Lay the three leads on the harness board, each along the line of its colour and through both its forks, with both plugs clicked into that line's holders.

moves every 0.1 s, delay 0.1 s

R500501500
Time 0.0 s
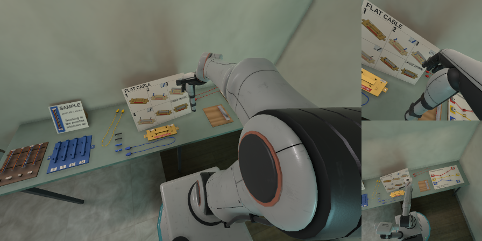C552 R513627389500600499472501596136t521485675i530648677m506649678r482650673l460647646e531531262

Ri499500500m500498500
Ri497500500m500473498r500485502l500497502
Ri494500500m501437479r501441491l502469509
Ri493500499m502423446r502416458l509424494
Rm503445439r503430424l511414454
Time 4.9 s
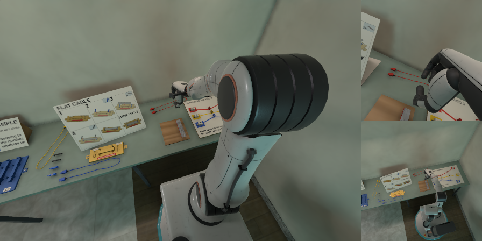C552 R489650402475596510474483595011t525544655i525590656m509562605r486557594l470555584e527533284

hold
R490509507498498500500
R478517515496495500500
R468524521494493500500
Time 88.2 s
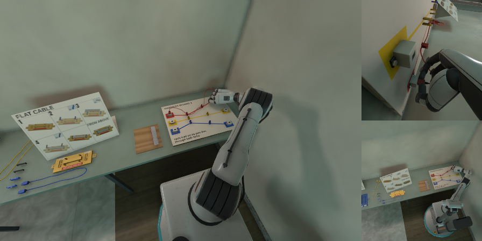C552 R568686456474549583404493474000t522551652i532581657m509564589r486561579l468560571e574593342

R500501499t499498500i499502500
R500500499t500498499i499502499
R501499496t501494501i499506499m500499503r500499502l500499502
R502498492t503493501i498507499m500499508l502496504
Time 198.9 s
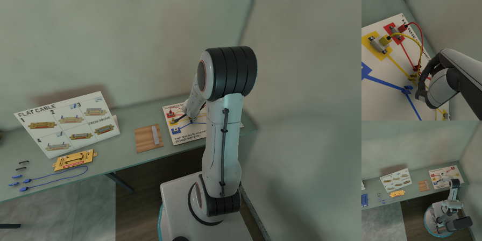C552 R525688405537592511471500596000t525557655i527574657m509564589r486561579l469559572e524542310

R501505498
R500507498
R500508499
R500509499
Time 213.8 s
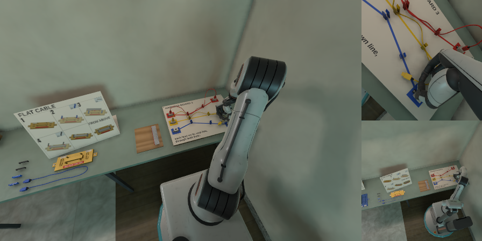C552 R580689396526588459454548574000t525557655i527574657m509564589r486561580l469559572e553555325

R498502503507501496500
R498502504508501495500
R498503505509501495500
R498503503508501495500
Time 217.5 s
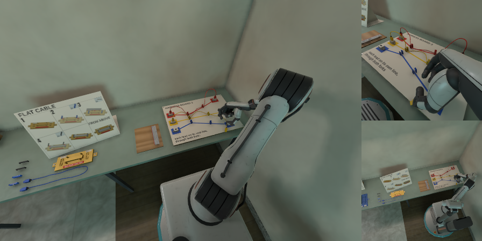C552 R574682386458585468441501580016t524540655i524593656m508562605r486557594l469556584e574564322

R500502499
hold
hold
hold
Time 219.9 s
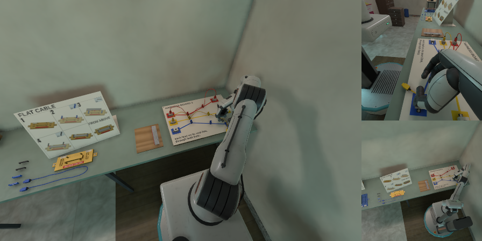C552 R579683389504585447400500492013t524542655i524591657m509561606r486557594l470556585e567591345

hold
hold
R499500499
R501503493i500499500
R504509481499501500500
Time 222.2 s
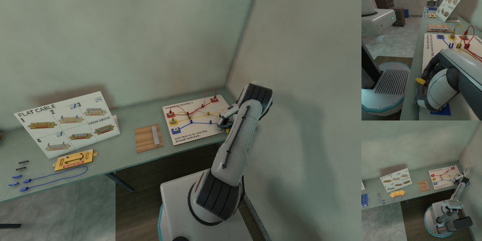C552 R582695376503584446400500494006t525547655i525587656m509561606r486557594l470556585e571588342

hold
Rt499503500i500496501
Rt500499499i500500501
Rt500508495i501492496m500500498r500500498l500500498
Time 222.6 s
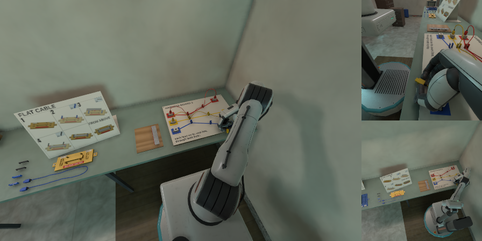C552 R582694376503584446400500494004t525548655i525585656m509561606r486557594l470556585e571588342

Rt502518490i503484491m500499495r500500496l501500496
Rt503525487i505478487r500500496
Ri504480489m500500495r500500496l501501496
Rt502524489i504479489m500500495r500500496l501501496
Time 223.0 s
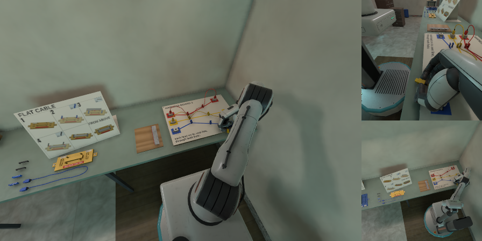C552 R582695376503584445400500494000t525550653i526582654m509561601r486557590l470556581e571588342

Rr500500496
Rm500500496r500501496l500501497
Rm500500496r500501496l500501497
hold
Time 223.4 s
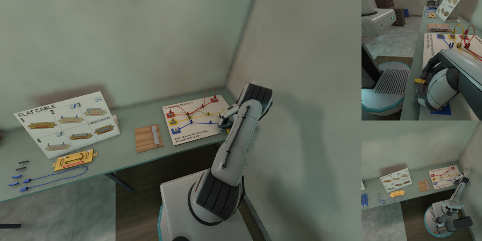C552 R582695376503584446400500494000t525551654i528582655m509561595r486558585l470557577e571588342

Rt503523487i503478487m500501496r499501496l500501497
R500499499
R500495499501500500500
R500490500503500501500t503522488i504480488m500502498r500502498l500501498
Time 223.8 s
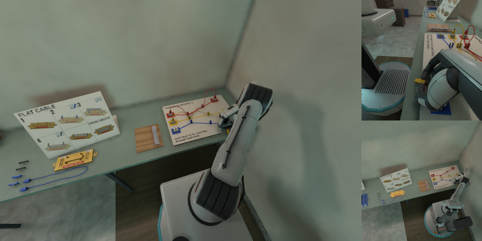C552 R582694376503584445400500494000t525551654i526582655m509562591r486558581l469559574e571588342

R499486501506500503500t502517491i503484491m500501497r500502498
R497483503514500508500t501513494i502487494m500501497r500501497l500501498
R494480506522500512500t502510495i501490495m500502498r499502498
R493479509526500513500t502513494i502487494m500501500
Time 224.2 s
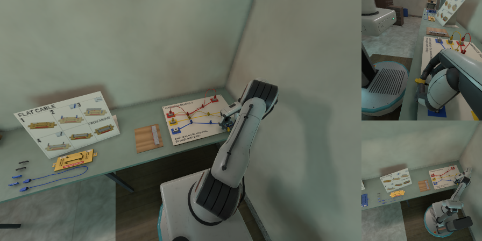C552 R581689377498590456400495493001t525551654i526582655m509563588r486560579l469560572e571580338

R493482511527499512500t503516492i503485491r499502500l500500501
R495484514527499510500t503518491i504483490
R498486516527500508500t503521489i504480488m500500501r500500501
R502489517527500505500t503523488i503478487
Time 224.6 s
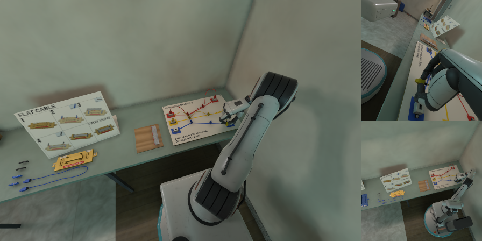C552 R577680386481598499403481486001t525551654i529582656m509564588r485562579l468560572e571565326

R505492518528500503500i501478486
R507494518527501501500i501478487
R509495519526501500500
R508496519525500498500t505524487i505476486
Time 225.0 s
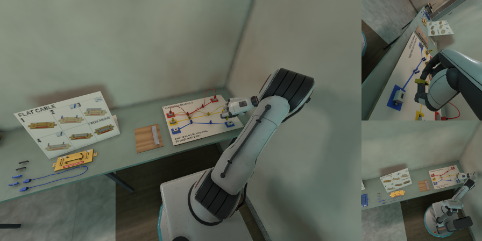C552 R579677395478591534403484480001t524551654i526583656m509564589r486561579l468560572e572561320

R508497519525500496500t505522489i504478487
R507497519523500494500t504520490i504481489
R507498519523500492500t503517492i503483491
R506499520522500490500t504520490i504481489
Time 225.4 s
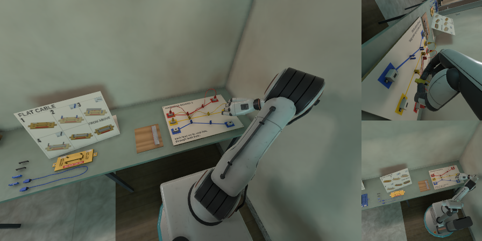C552 R583674405482574565403497477001t525551654i526582656m509564589r486561579l468560572e573558317

R506501520520500489500t504522489i504479488
R505501520516499490500t504525487i505476486
R505502520512498492500
R505502522508498494500
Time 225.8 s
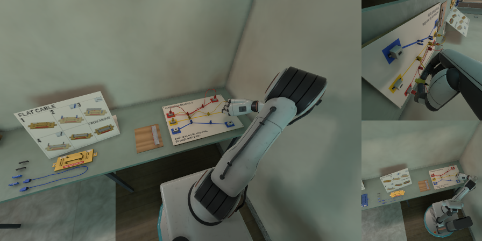C552 R586673415491553584404518478001t525551654i526582656m509564589r486561579l468560572e572558316

R505502521504499497500
R504503517502499498500
R503507512
R501507506499500502500t504523488i504478486
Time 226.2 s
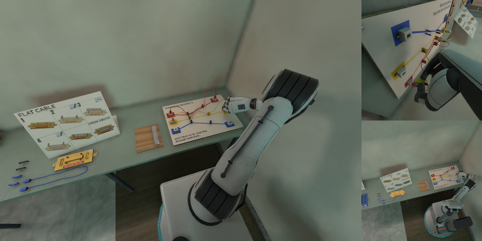C552 R589673425491547588406526477001t525551654i526582656m509564589r486561579l468560572e574563321

R500507501497500504500t504519491i504481489m500500499r500501498l501500499
R501504499497500502500t503514494i502485492m500501497r500501497l500501498
Rt503510496i501489494m500501498r500501498
Rm501500500l501500500
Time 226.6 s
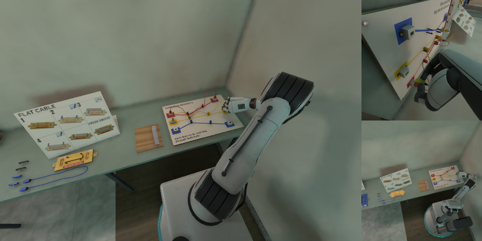C552 R589676426489549586405522476001t525551654i526582656m509565587r486562577l468561570e575565322

Rm500499502r500500501l501499501
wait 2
R499501500
hold
R499500500
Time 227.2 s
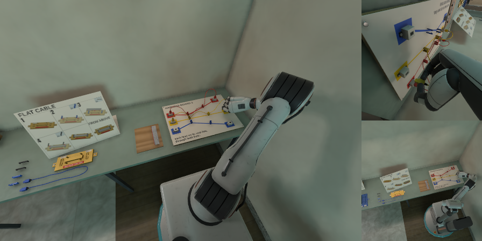C552 R589676426490549586405522476001t525551654i526582656m509564588r486562578l468560571e575565322

hold
hold
hold
R498506498502499500500
R497511497503498499500
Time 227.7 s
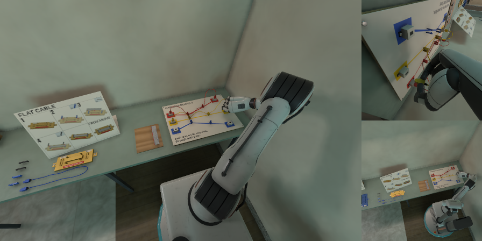C552 R589676426490549586405522476001t525551654i526582656m509564588r486562578l468560571e575565322

R497514496503497499500t502512495i502488494m500500501r500500501l501499501
R497513496503497499500t502511495i502489494
R498513498
R499512499
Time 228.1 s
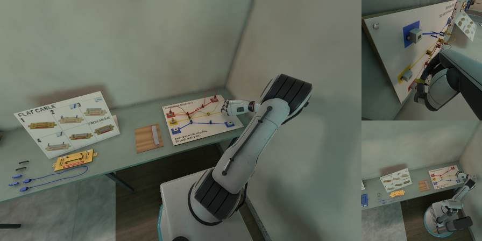C552 R588680425487546588407524473001t525551654i526582656m509564589r486562579l468559572e577567323

Rt502511496
R500503499
hold
hold
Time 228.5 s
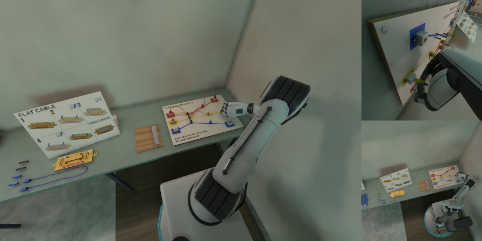C552 R588684425487545588407524473001t525550655i526582656m509564589r486562579l469559572e578569324

R499501501499500499500
R499502501498501498500
R499503500499501498500
R500503499
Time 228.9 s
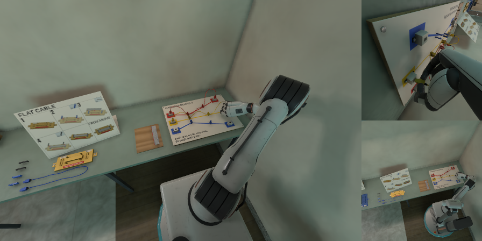C552 R588684425488547588407526474001t525550655i526582656m509564589r486562579l469559572e577569324

R500504499
R500505500t503514494i503487492
R500506500t503516493i503484491
R499507500t504519492i504482490
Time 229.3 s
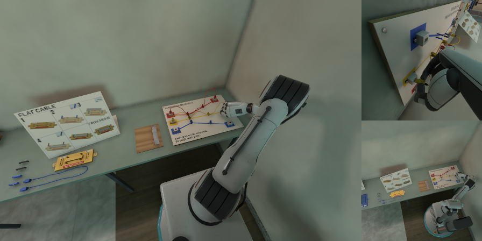C552 R588685425488547588407526474001t525551654i526582655m509564589r486562579l469559572e577569325

Rt504521490i504480488
R500508500499500500500t503524487i503478487
Rt504524487i500477486
Ri501477486
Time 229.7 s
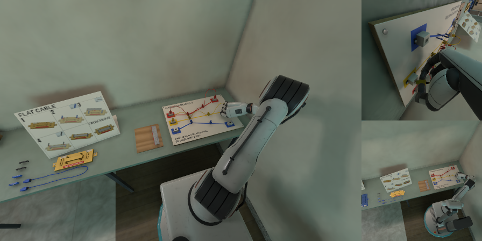C552 R588686425488548587407526474000t522552653i529582656m509564589r486562579l469559572e577569325

R499504500
hold
hold
hold
hold
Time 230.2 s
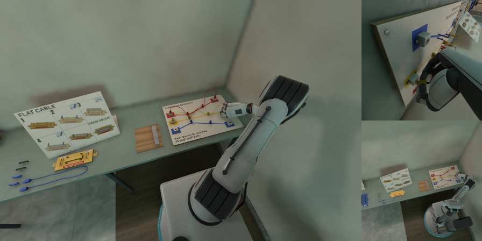C552 R588686425488548587407526473000t520552653i527582656m509564589r486562579l469559572e577569325

hold
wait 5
R499500500
R499496500
R499494500t507523488i503477486
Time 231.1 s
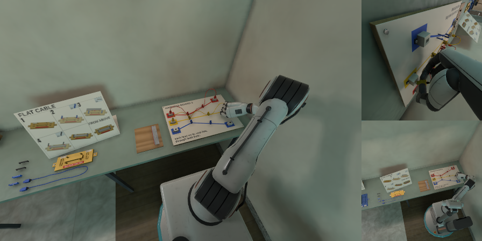C552 R588685425488548587407526473000t521552654i527583657m509564589r486562579l469559572e577569325

R500494500t506519491i502480489m500500498r499501498l500501499
Rt505515493i501484492m500501497r499501497l500501498
Rt503511495i496489494r499501498l500501499
Rt504512495m500501500
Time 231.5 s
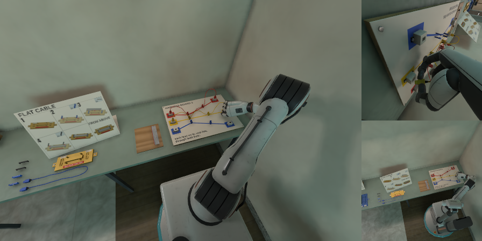C552 R588683425488548587407526474000t521552654i531582657m509565587r485562577l468560570e577568324

Ri500488494m500499502r500500501l501500501
hold
hold
hold
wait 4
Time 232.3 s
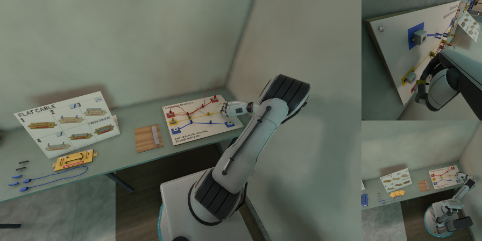C552 R588683425488547587407526474001t522551655i525582657m509564588r486562578l468560571e577568324

hold
hold
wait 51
R500500499496501501500
R500500499492503501500
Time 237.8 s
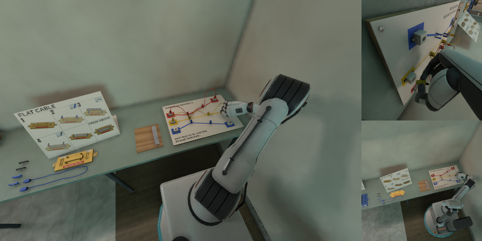C552 R588683425488547587407526474001t522551655i525582657m509564588r486562578l468560571e577568324

R500500500490504501500
R500500500490504501500
R501500500490503501500
R500501500491503501500
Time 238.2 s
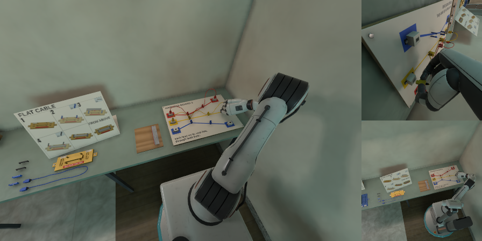C552 R588684425492560579405520475001t522551655i525582657m509564588r486562578l468560571e575567325

R500502500494502501500
R500502499
hold
hold
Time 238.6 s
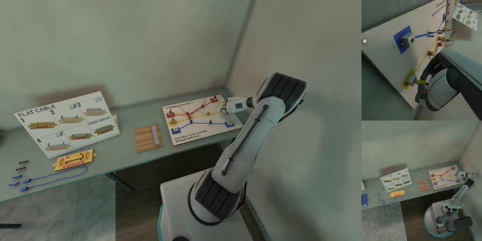C552 R588685424493566575404517476001t522551655i525582657m509564588r486562578l468560571e574567325

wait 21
R500501500
R500502500500499500500
R500503499500498500500
R500503499500498500500
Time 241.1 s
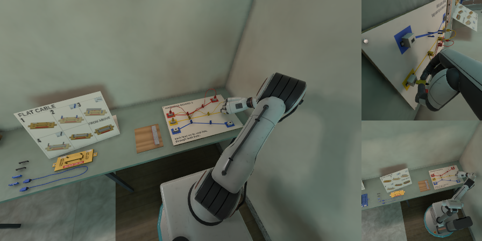C552 R588685424493566575405517475001t522551655i525582657m509564588r486562578l468560571e574568326

R500503500
R500503500
R499503500
R499503500
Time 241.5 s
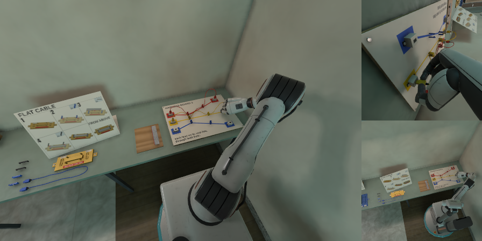C552 R589686424491566575405517474001t522551655i525582657m509564588r486562578l468560571e575569326

R500501500t504514494i503486493r500499501l501499501
Rt504517492i503484491
hold
hold
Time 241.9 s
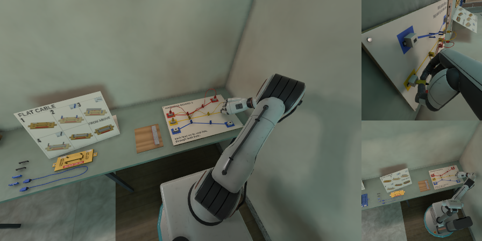C552 R589686425491566575405517474001t523551655i526582657m509564588r486561579l468559572e575569326

hold
hold
R499501499i503484492
R499501499500498501500t503513494i502488494r500501499
hold
